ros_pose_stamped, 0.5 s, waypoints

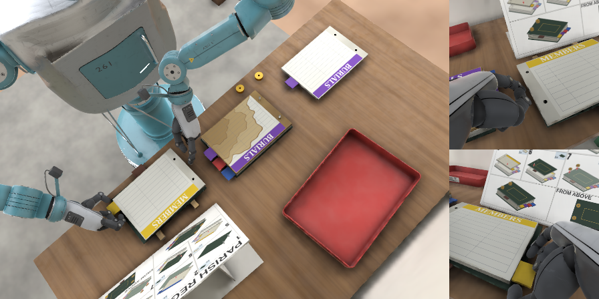R 449 -247 836, -6 56 -82, 99 11 1, 30, tips 17 15 107, 16 77 107, 6 44 74. L 413 -8 853, -9 -49 -87, -98 -11 16, 0, tips 33 -78 94, 29 -110 121, 5 -40 64. Base. Camera 806 -39 1711, -32 13 -94, 61 79 -10
right_pose: {position: {x: 0.4494, y: -0.2465, z: 0.8358}, orientation: {x: -0.636, y: -0.712, z: -0.201, w: 0.219}}
right_gripper: {position: 0.0303}
right_thumb: {thumb_x: 0.0169, thumb_y: 0.0150, thumb_z: 0.1072}
right_index: {index_x: 0.0162, index_y: 0.0771, index_z: 0.1074}
right_middle: {middle_x: 0.0061, middle_y: 0.0435, middle_z: 0.0739}
left_pose: {position: {x: 0.4127, y: -0.0075, z: 0.8534}, orientation: {x: 0.733, y: -0.631, z: 0.127, w: 0.222}}
left_gripper: {position: 0.0000}
left_thumb: {thumb_x: 0.0327, thumb_y: -0.0784, thumb_z: 0.0945}
left_index: {index_x: 0.0292, index_y: -0.1095, index_z: 0.1212}
left_middle: {middle_x: 0.0054, middle_y: -0.0402, middle_z: 0.0640}
base: {forward: 0.0000, left: 0.0000, turn_left: 0.000}

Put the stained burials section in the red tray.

right_pose: {position: {x: 0.4548, y: -0.2092, z: 0.8747}, orientation: {x: -0.642, y: -0.718, z: -0.183, w: 0.200}}
right_gripper: {position: 0.0282}
right_thumb: {thumb_x: 0.0163, thumb_y: 0.0162, thumb_z: 0.1062}
right_index: {index_x: 0.0157, index_y: 0.0772, index_z: 0.1079}
right_middle: {middle_x: 0.0061, middle_y: 0.0437, middle_z: 0.0738}
left_pose: {position: {x: 0.4134, y: 0.0351, z: 0.8938}, orientation: {x: 0.734, y: -0.637, z: 0.108, w: 0.210}}
left_thumb: {thumb_x: 0.0327, thumb_y: -0.0780, thumb_z: 0.0951}
left_index: {index_x: 0.0294, index_y: -0.1095, index_z: 0.1213}
left_middle: {middle_x: 0.0054, middle_y: -0.0402, middle_z: 0.0643}
base: {forward: 0.0000, left: 0.0001, turn_left: 0.000}
